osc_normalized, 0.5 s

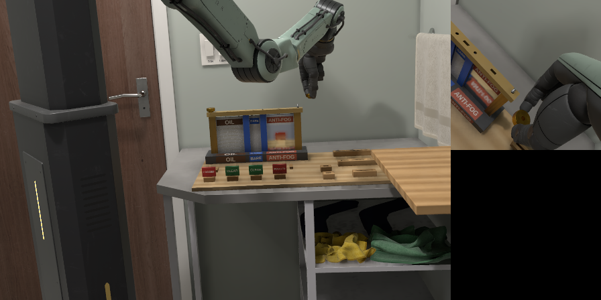R 724 270 234, -1 -1 -100, 42 91 -1, 10, tips 19 36 148, 21 76 150, 8 54 76, -13 52 68. Base. Camera -390 -937 444, 53 82 -23, 83 -56 -7

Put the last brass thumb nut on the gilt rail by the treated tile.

[0.050, 0.420, -0.069, 0.001, 0.006, 0.140, 1.00, 0.000, 0.000, 0.000, 0.000, 0.000, 0.000, 0.000, 0.000, 0.000, 0.000, 0.000, 0.000, 0.000, 0.000, 0.000]
